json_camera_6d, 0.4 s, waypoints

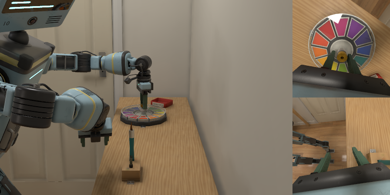R -182 158 1440, -11 58 81, 98 -5 17, 68. L -12 39 1999, 1 97 26, -24 -25 94, 38. Base. Camera 621, 0 -97 -26
{"right": {"position": [-0.182, 0.158, 1.440], "rotation": [-0.141, -0.812, 0.566, 0.984, -0.053, 0.168], "gripper": 0.068}, "left": {"position": [-0.012, 0.039, 1.999], "rotation": [-0.971, 0.069, -0.231, -0.241, -0.251, 0.938], "gripper": 0.038}, "base": [0.000, 0.000, 0.000]}

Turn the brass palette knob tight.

{"right": {"position": [-0.182, 0.158, 1.441], "rotation": [-0.141, -0.812, 0.566, 0.984, -0.053, 0.168], "gripper": 0.068}, "left": {"position": [-0.013, 0.038, 1.999], "rotation": [-0.787, 0.165, -0.595, -0.617, -0.203, 0.760], "gripper": 0.038}, "base": [0.000, 0.000, 0.000]}
